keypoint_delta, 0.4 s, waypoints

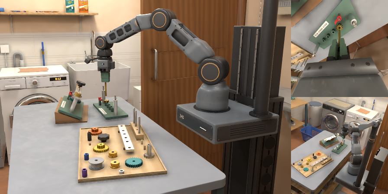R -206 284 1516, 0 100 0, 14 0 99, 7. Base. Camera 439, 0 24 97, 100 0 0

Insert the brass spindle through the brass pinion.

R500515500500501508498501494 B500500500
